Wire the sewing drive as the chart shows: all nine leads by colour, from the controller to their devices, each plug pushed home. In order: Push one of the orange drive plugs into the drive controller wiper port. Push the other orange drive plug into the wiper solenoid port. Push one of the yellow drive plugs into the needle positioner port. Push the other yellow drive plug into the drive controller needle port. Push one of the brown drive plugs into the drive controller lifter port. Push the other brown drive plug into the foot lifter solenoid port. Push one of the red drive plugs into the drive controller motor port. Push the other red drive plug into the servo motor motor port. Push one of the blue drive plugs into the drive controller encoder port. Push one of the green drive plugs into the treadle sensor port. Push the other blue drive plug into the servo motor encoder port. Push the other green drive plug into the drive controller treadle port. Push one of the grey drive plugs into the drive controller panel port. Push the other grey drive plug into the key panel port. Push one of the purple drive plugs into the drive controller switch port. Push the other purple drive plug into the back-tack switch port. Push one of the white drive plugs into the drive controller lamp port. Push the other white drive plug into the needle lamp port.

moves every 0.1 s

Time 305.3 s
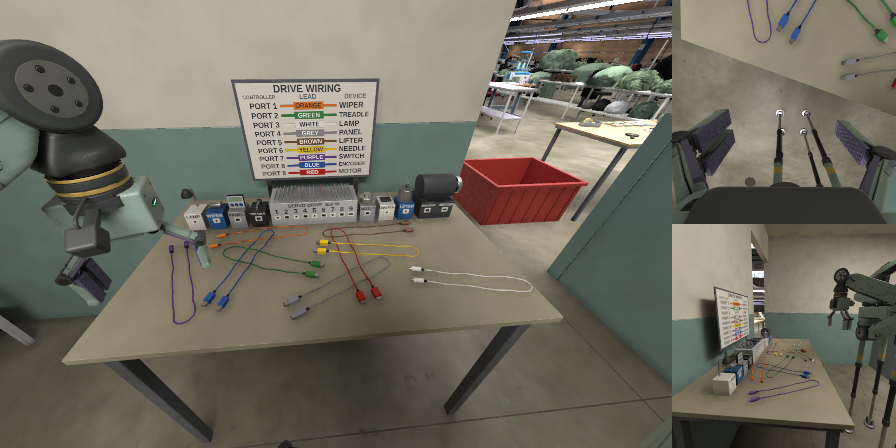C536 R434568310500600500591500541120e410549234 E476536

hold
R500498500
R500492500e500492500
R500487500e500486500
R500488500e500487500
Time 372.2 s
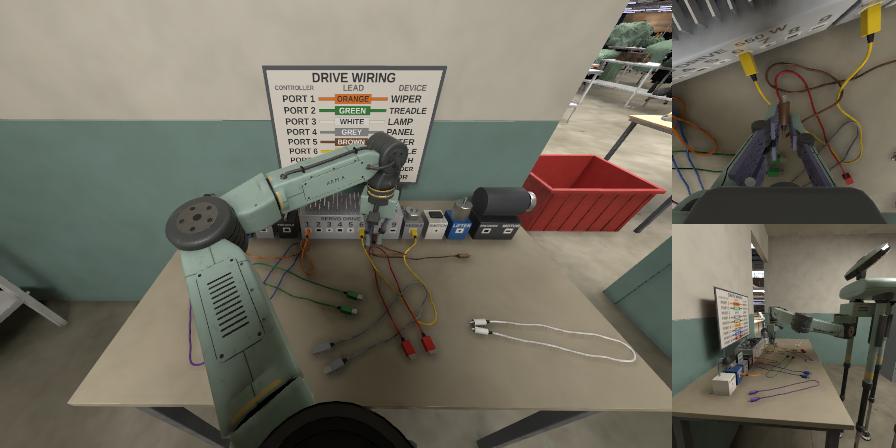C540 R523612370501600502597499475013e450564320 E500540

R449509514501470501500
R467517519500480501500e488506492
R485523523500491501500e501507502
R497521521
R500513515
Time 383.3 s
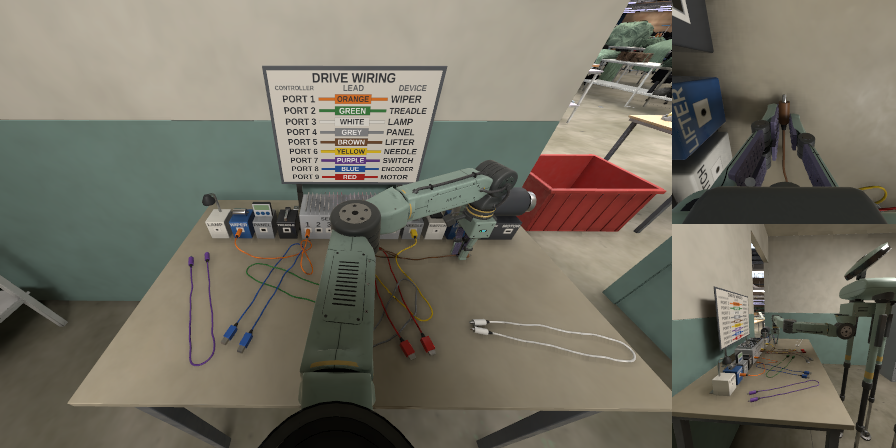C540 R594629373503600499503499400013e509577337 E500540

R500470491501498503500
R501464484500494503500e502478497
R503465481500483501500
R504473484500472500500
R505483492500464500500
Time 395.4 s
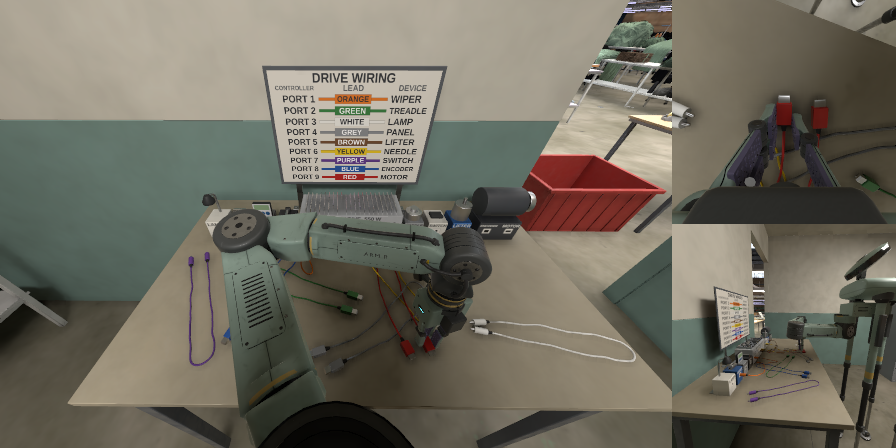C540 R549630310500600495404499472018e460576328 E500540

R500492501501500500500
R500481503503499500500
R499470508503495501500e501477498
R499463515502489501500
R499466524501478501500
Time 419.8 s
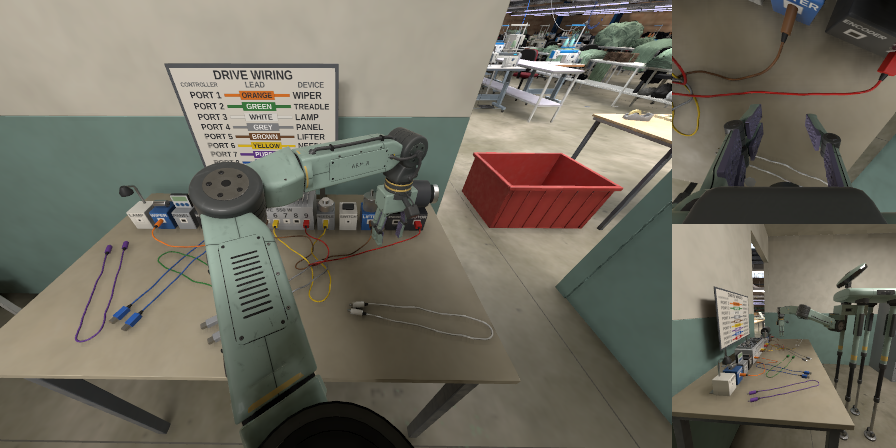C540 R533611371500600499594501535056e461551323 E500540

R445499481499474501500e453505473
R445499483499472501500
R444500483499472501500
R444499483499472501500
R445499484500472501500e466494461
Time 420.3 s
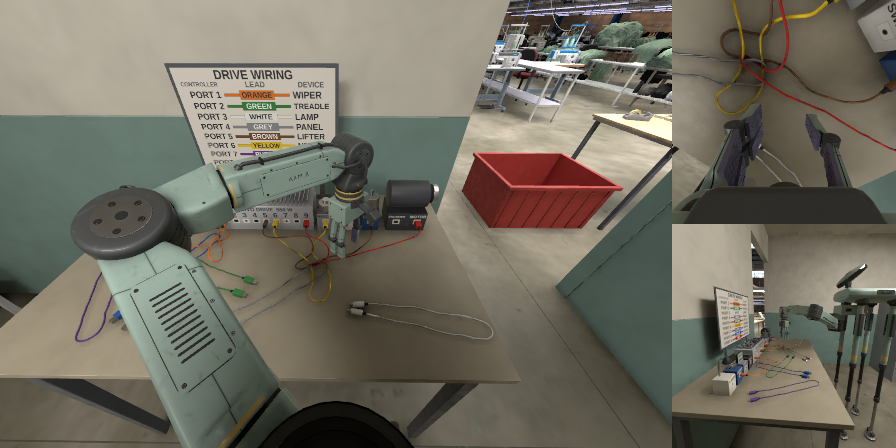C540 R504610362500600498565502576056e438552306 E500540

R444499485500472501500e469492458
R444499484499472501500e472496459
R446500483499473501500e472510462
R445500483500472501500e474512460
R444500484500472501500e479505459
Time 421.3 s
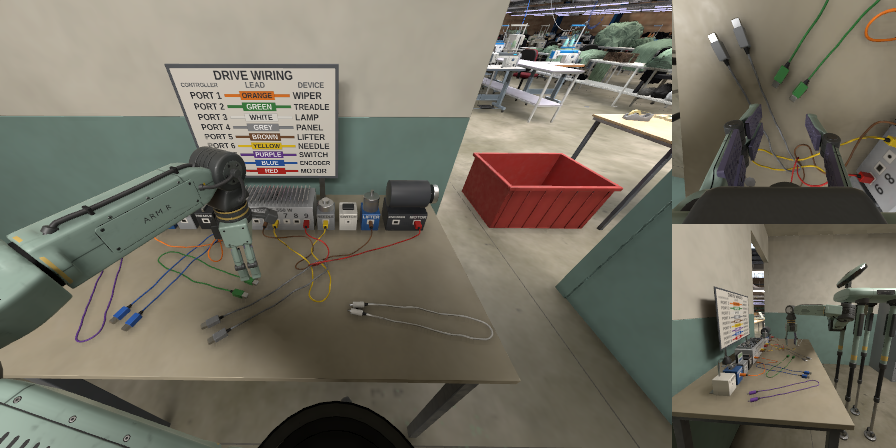C540 R445610344500600498467502594056e416552262 E500540

R445500484500472501500e497498469
R445499483500473501500e498498472
R445499483500473501500e499498475
R446499484500473501500e500498480
R445500484500472501500e500499483
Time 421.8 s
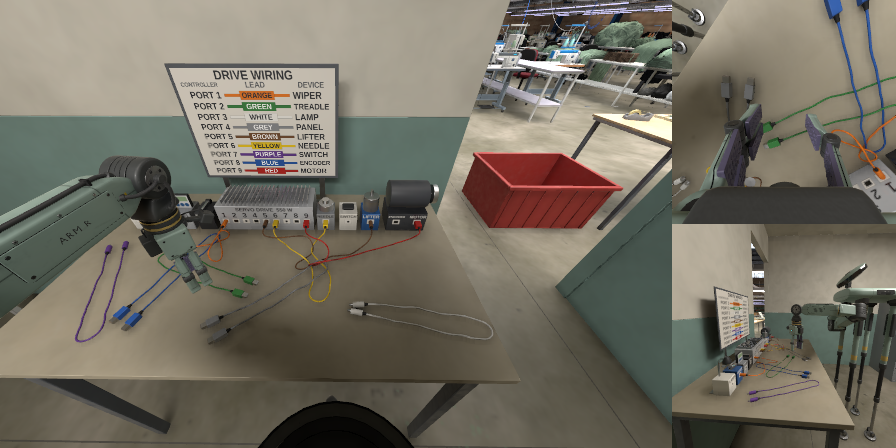C540 R418609336500600498428501570056e414551247 E500540

R445500483500472501500e500500486
R445501483500473501500e500500489
R447504484500476501500e500502493
R452509486500482501500
R462514487500489501500
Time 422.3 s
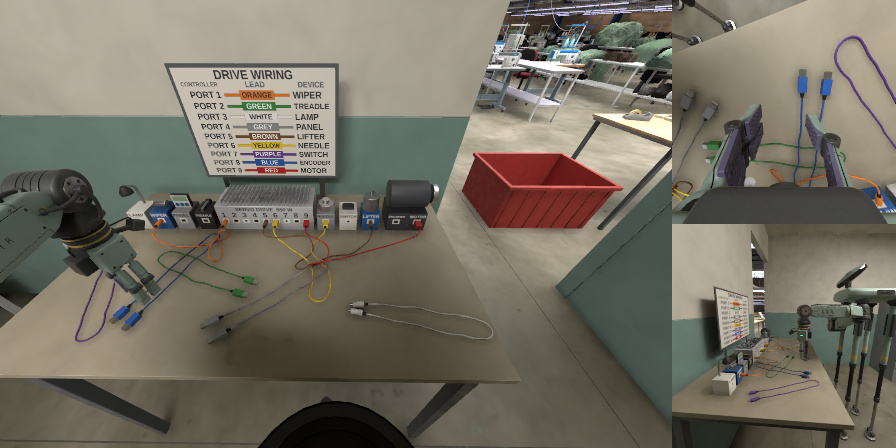C540 R388612327501600498404501529056e414553242 E500540

R473515491500494501500
R484512494
R491508497
R495505498
R498502500500500501500
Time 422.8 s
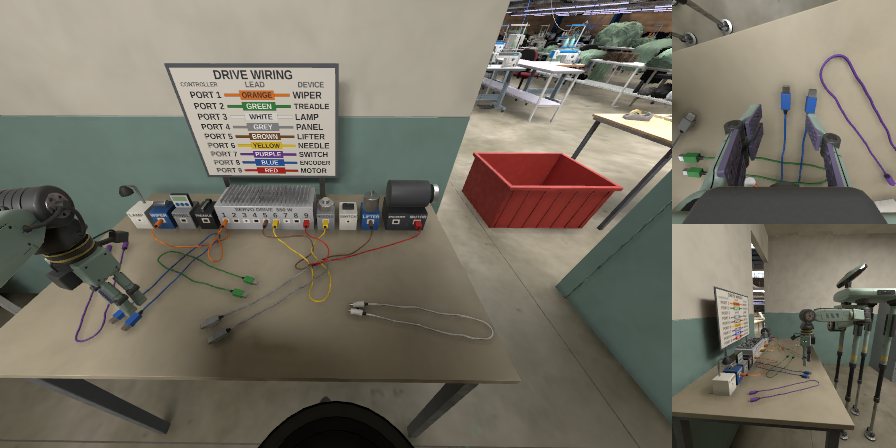C540 R381617324500600498403501526056e413557241 E500540

hold
hold
R500505501499501500474
R499512501
R499521502498501500500e498506505
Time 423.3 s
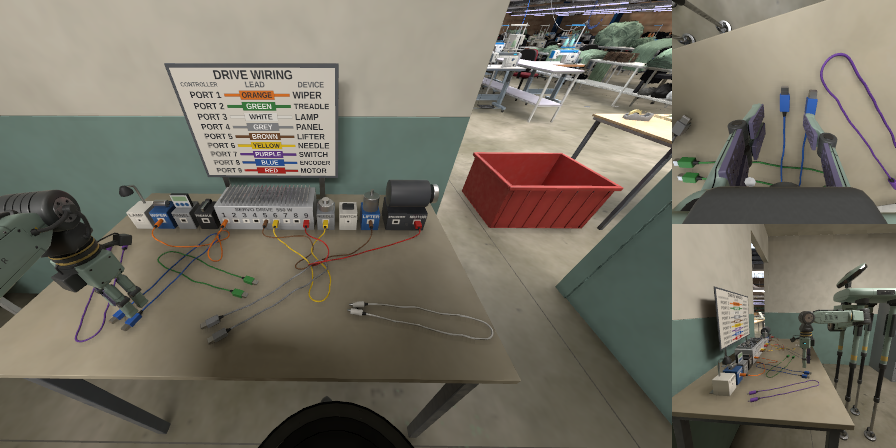C540 R380620325499600497403500526046e413558242 E500540

R498524501498501501500
R499522501
R500517500
R500511500
R500506499
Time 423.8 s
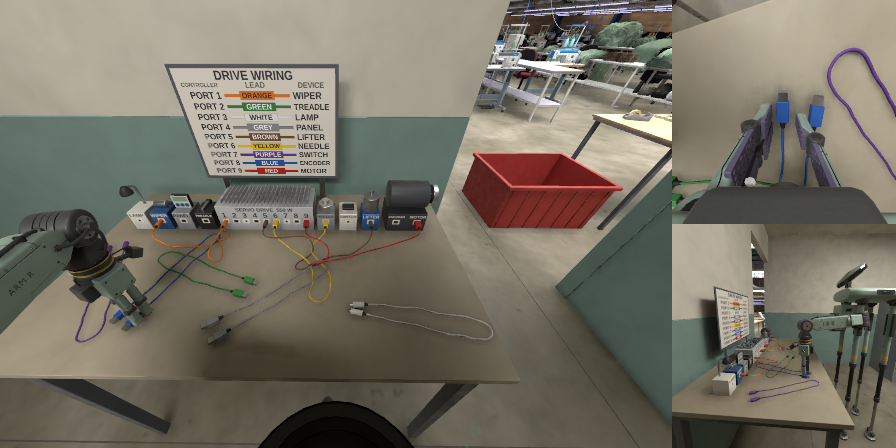C540 R380630325499600495404500527030e411563243 E500540

R500502500
R500501500
hold
hold
hold
R500499500500500500470
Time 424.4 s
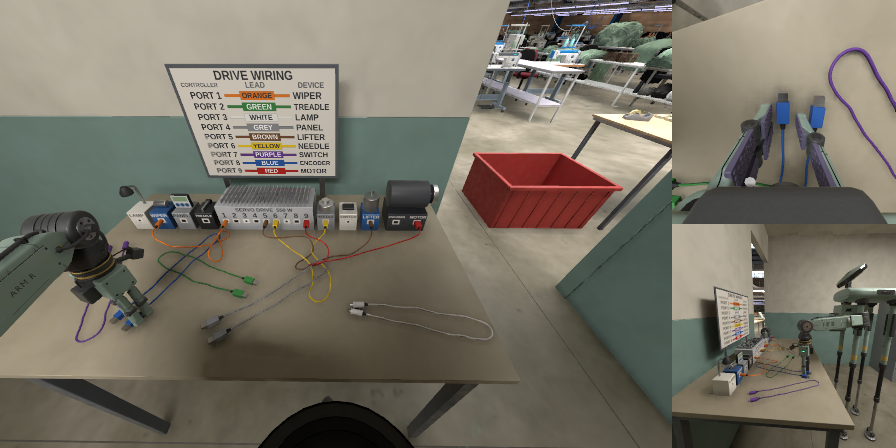C540 R380631325499600495404500527030e411563243 E500540

hold
R500500500
hold
hold
hold
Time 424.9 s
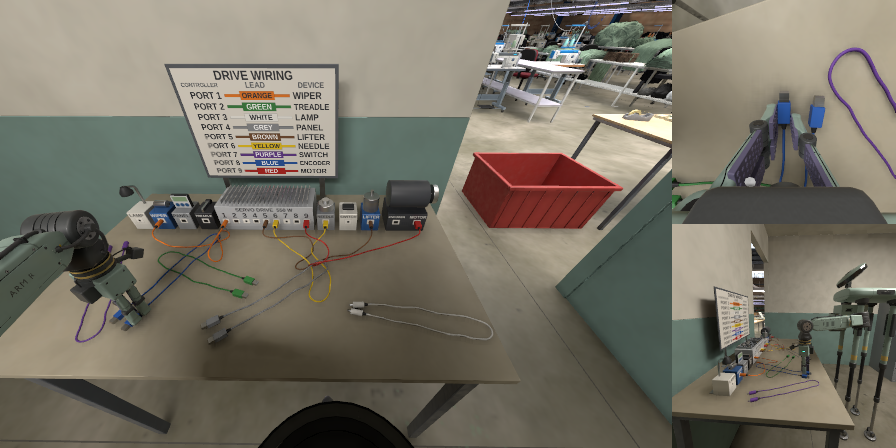C540 R380630325499600495404500527015e411563243 E500540

hold
hold
hold
hold
R501492501501500499500
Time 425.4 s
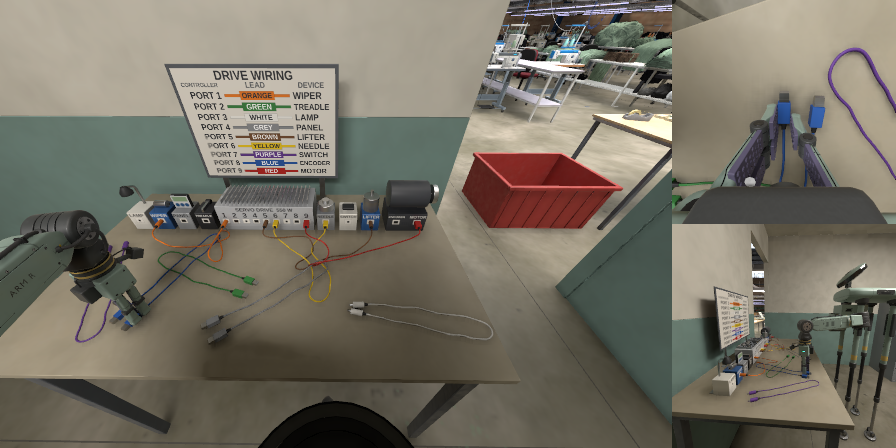C540 R380630325499600495404500527015e411563243 E500540

R502482502502501499500
R509471506503504499500e504484498
R519464512503509499500e504482502
R529466519501517500500e504484508
R535474524500525500500e503488515
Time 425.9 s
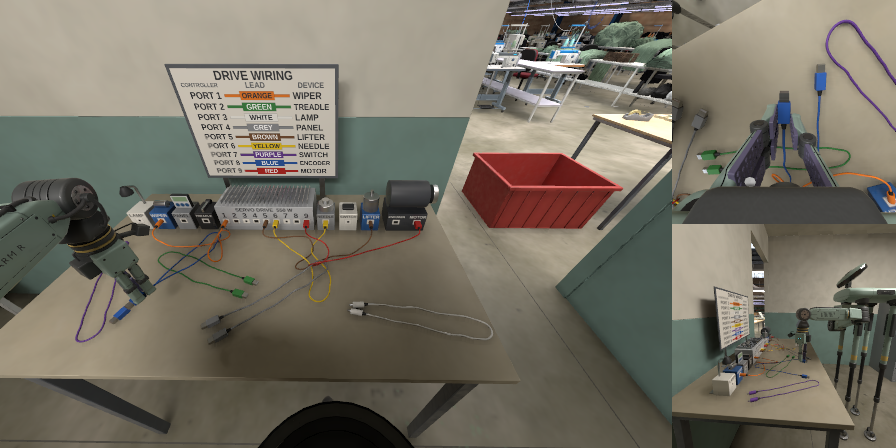C540 R387616330499600499408500540015e413556244 E500540

R539484527499532499500
R539493526499536499500
R539499526500538500500
R538501526500539500500e501502522
R537501525499538500500
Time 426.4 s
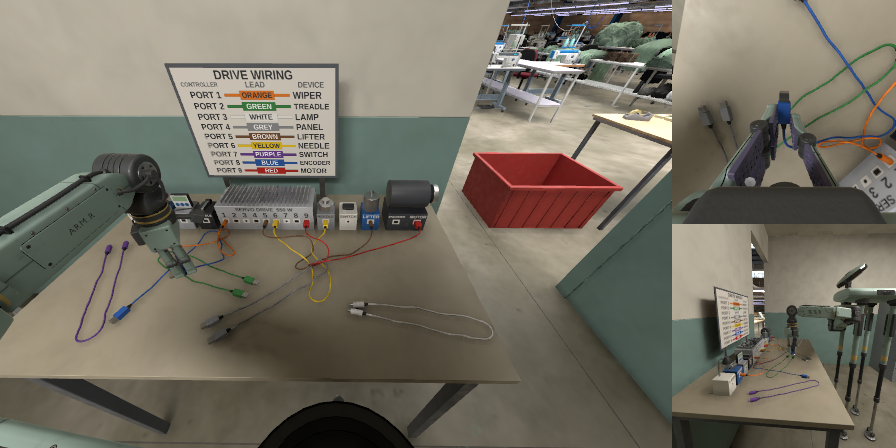C540 R408611344499600499452500588015e413556254 E500540

R537501524500538500500
R537502524500538500500e502505524
R538501525500538500500e504503526
R538501525500538500500e505504527
R538501525501538500500e506506528
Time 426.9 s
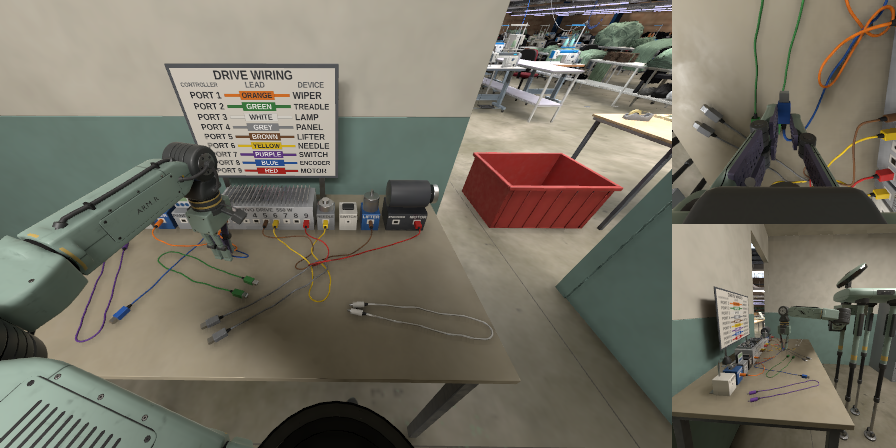C540 R430612358497600500529501596015e415558269 E500540

R537501525501538500500e507505528
R536501525501538500500e508505528
R536501525501538500500e510505530
R537501524501538500500e511506529
R538501525501538500500e513506530
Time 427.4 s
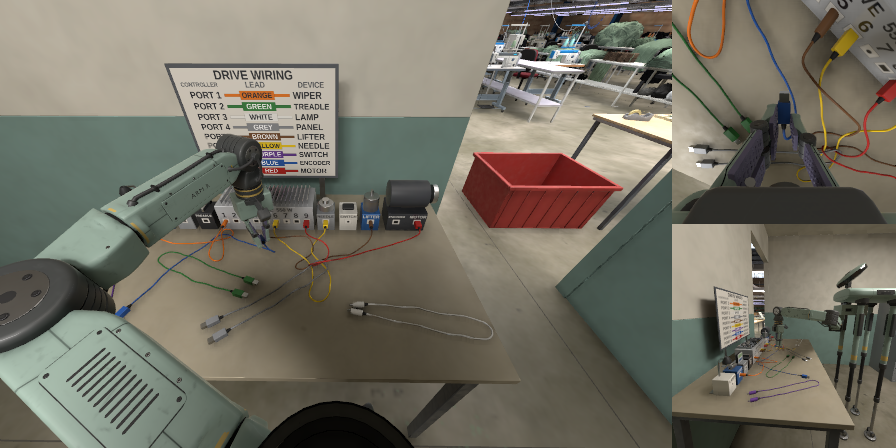C540 R450613372498600502584500554015e420561284 E500540

R538502525501538500500e515506531
R536504527501537500500e517506532
R533507528501534500500
R523515528501523500500
R512521526501512500500
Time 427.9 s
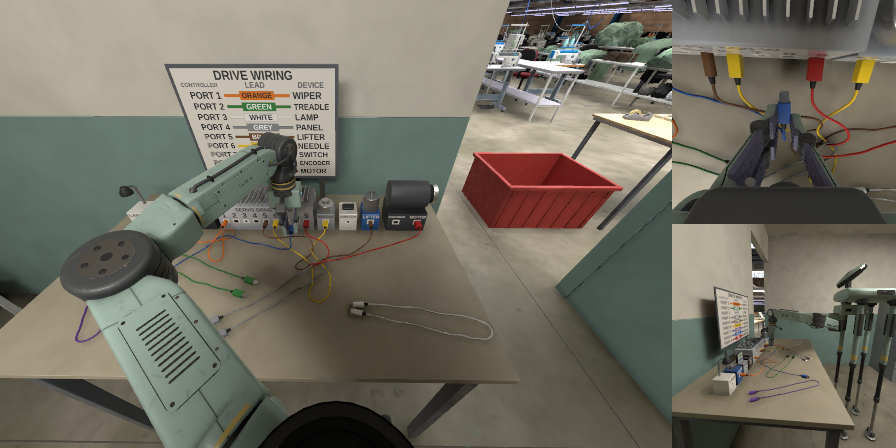C540 R466618386500600504600500501015e429565301 E500540

R503518520
R500513514
R499507509
R500503505
R500501502
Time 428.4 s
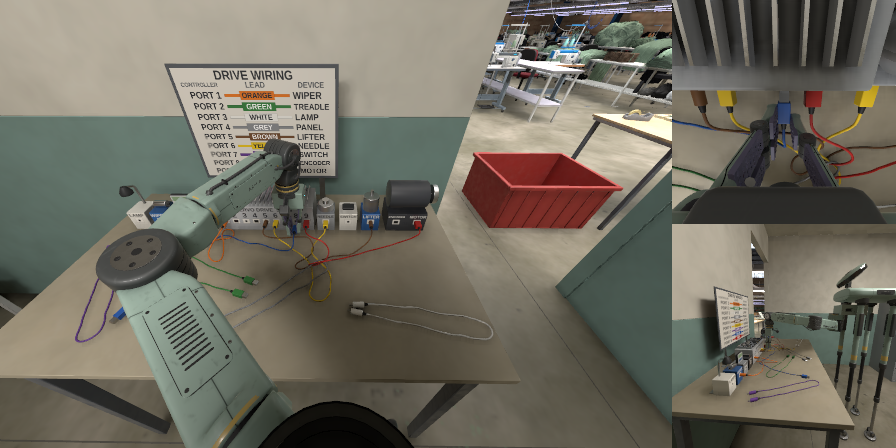C540 R467623392500600504600500499015e433569306 E500540

hold
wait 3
R500500501
R499499502
R499499504500499500500
R500499505
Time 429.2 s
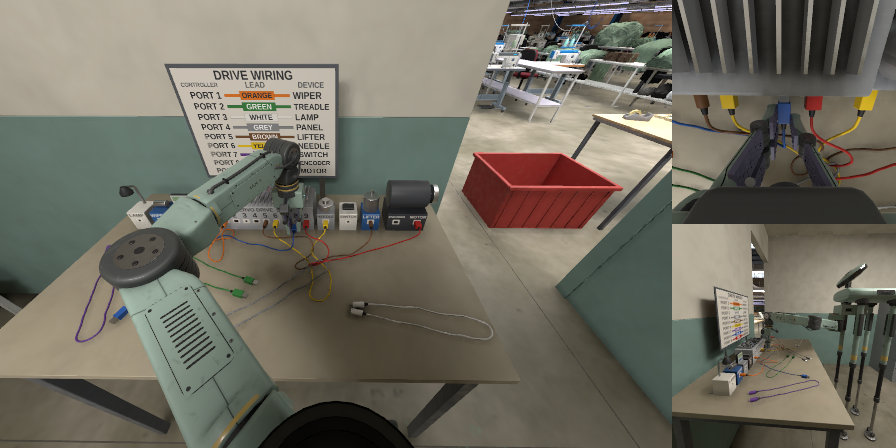C540 R467622394500600504600500500015e433569307 E500540

R500500506
R500500506
R500500506
R500500506
R500500506e504498504
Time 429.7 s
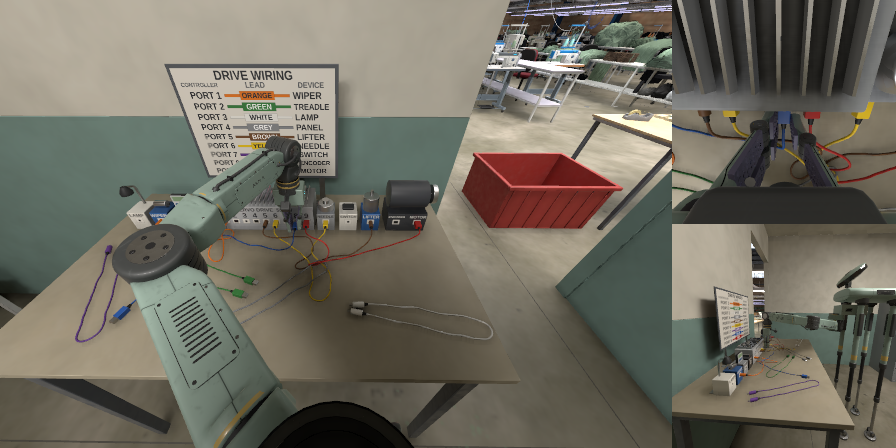C540 R467622396500600504600500500015e436569309 E500540

R500500507e504496503
R500500507
R500500508
R500501510
R500501511
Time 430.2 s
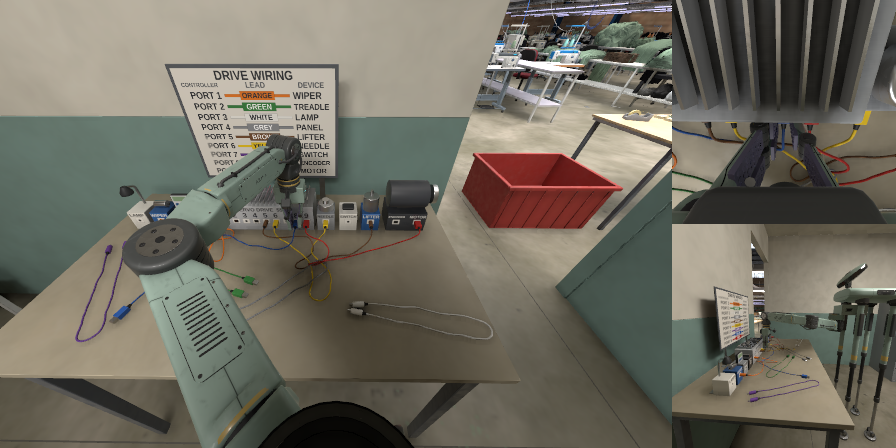C540 R467622399500600502600500500015e438569312 E500540

R500501510
R500501512
R500501514
R500502501500500500500
hold
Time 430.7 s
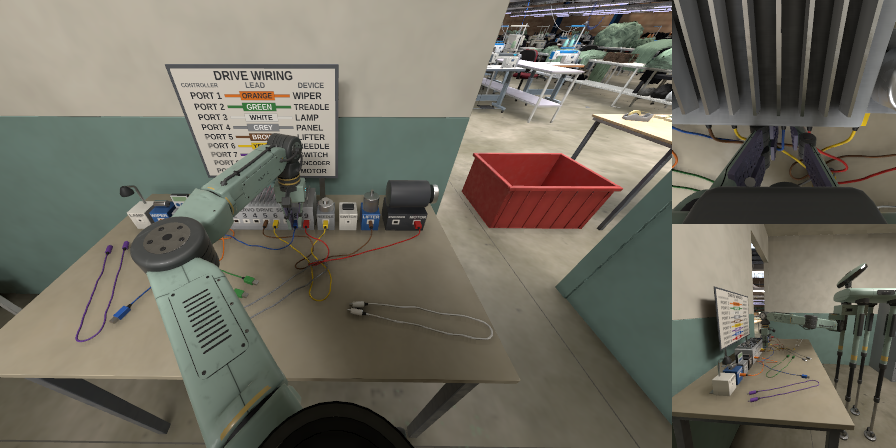C539 R467622399500600500600500501015e439569313 E500540

hold
hold
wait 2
R500502500
R500502499
hold
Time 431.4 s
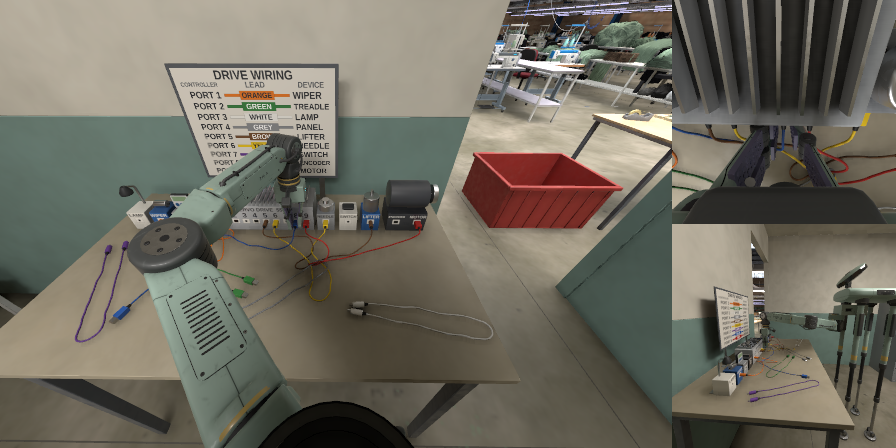C540 R467622399500600501600500501015e439569312 E500540

hold
R500500500500500500500
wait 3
R500500500500500500510
R500501499500500500507
hold
R500501499
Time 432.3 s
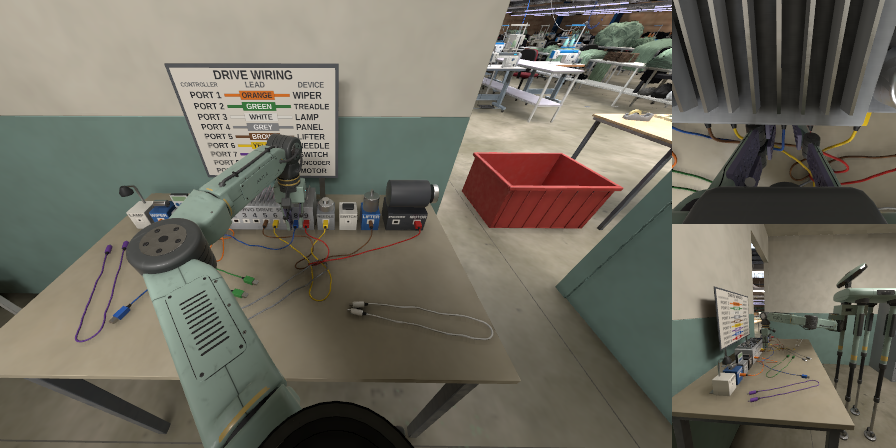C540 R467622398500600501600500501022e439569312 E500540

hold
hold
R500499500
R500496500
R500492500
R500486498
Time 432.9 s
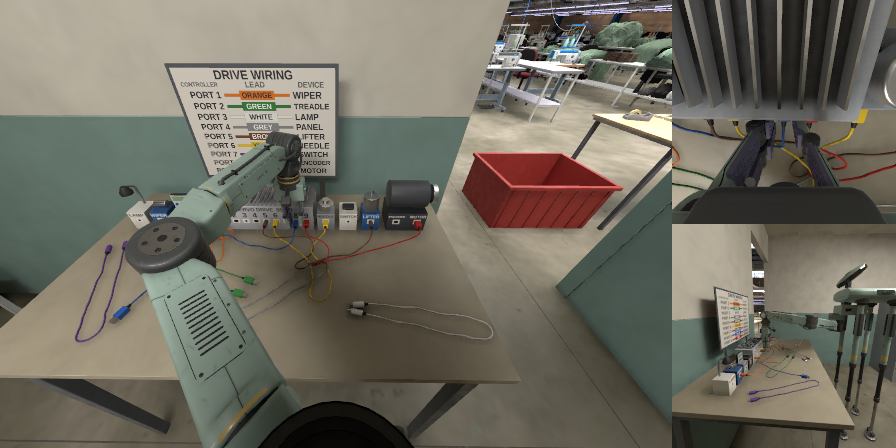C540 R467621398500600501600500501022e439568312 E500540

R500480494
R500475488
R500475473e485485481
R499480445499500500500e468486459
R498485426e461490447
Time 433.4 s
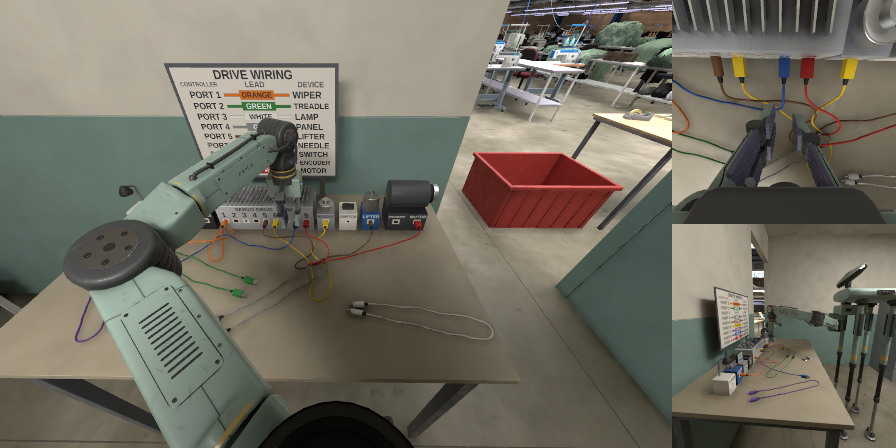C540 R467608381499600501600501500022e431562302 E500540

R498488426e465493445
R500491443e477494457
R500496469e489498478
hold
hold
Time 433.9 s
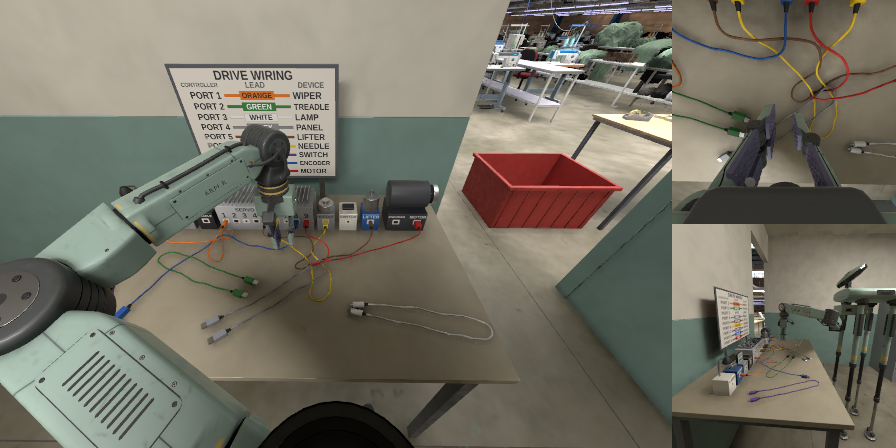C540 R466605361500600501600500500022e420560284 E500540

hold
B502501500
B511506500
B524513500
B536519500
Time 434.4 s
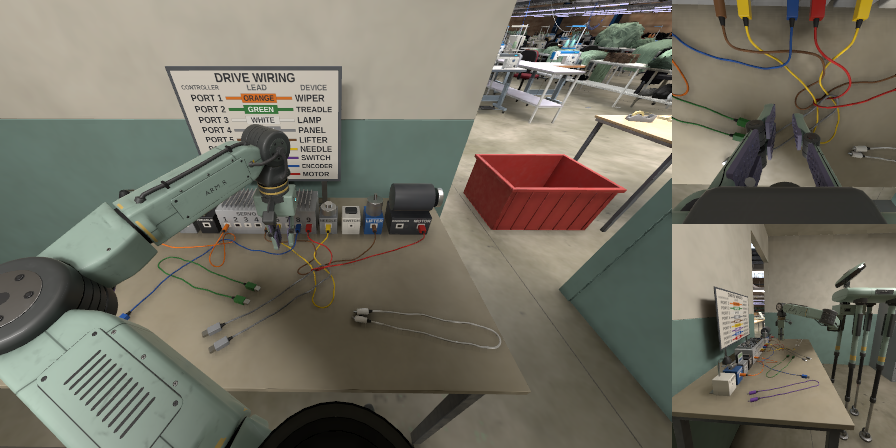C539 R466605361500600501600500500022e421560283 E500540

B539521500
B533518500
R501499499 B521511500
hold
hold
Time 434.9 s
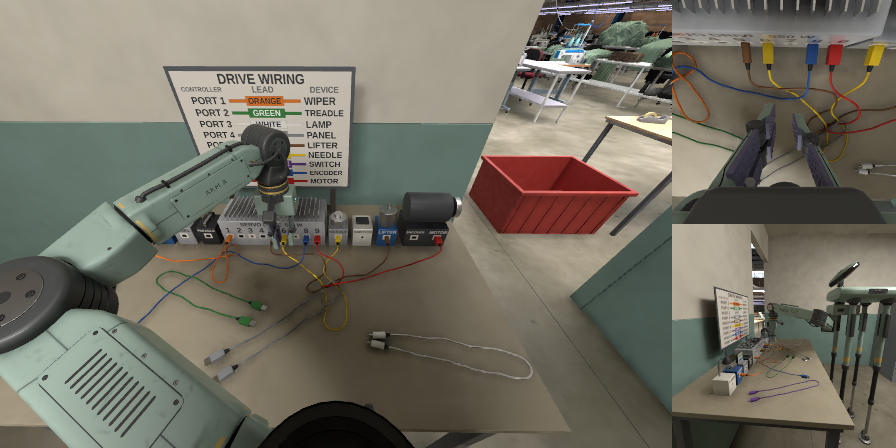C540 R466606361500600500600500500022e421560285 E500540

hold
hold
hold
hold
hold
R497500495500505500534
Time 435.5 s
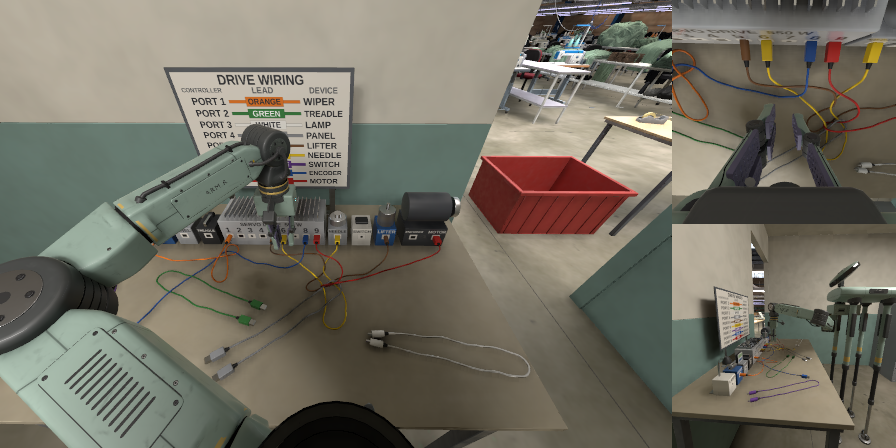C540 R466605361500600501600500500022e421560285 E500540

R495501489500512500500
R492501484500521500500
R491502483499529500500e492505484
R490504483499535500500e494493480
R490504484500538500500e494496481
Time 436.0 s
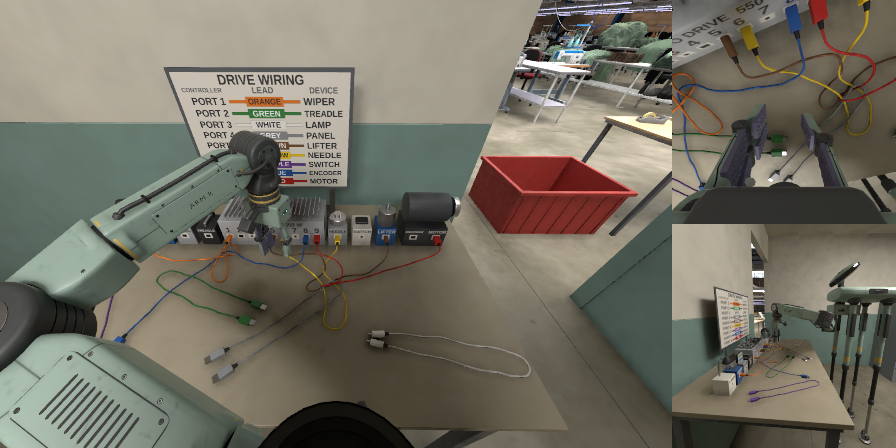C540 R463606354500600500594500466045e417561277 E500540

R490504486500540500500e493507484
R491504488499541500500e494510488
R491505488499541500500e496500486
R492504489500540500500e496498485
R492505489500540500500e495507487
